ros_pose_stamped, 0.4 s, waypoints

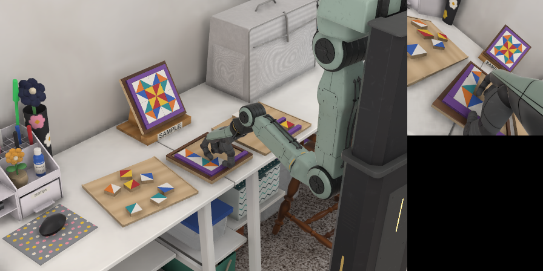R 516 30 27, 0 0 -100, 99 16 0, 27, tips 22 24 128, 23 87 131, 8 53 76, -13 52 68. Base. Camera -896 1241 1283, 66 -54 -53, -63 -78 1
pose: {position: {x: 0.5164, y: 0.0300, z: 0.0266}, orientation: {x: 0.649, y: 0.761, z: -0.001, w: 0.001}}
gripper: {position: 0.0267}
thumb: {thumb_x: 0.0218, thumb_y: 0.0243, thumb_z: 0.1282}
index: {index_x: 0.0229, index_y: 0.0870, index_z: 0.1310}
middle: {middle_x: 0.0083, middle_y: 0.0531, middle_z: 0.0757}
ring: {ring_x: -0.0133, ring_y: 0.0520, ring_z: 0.0678}
base: {forward: 0.0000, left: 0.0000, turn_left: 0.000}

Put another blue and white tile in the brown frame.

pose: {position: {x: 0.5155, y: 0.0313, z: 0.0349}, orientation: {x: 0.649, y: 0.761, z: -0.001, w: 0.001}}
gripper: {position: 0.0280}
thumb: {thumb_x: 0.0219, thumb_y: 0.0234, thumb_z: 0.1286}
index: {index_x: 0.0229, index_y: 0.0872, index_z: 0.1310}
middle: {middle_x: 0.0082, middle_y: 0.0526, middle_z: 0.0777}
ring: {ring_x: -0.0133, ring_y: 0.0515, ring_z: 0.0693}
base: {forward: -0.0002, left: 0.0000, turn_left: 0.000}
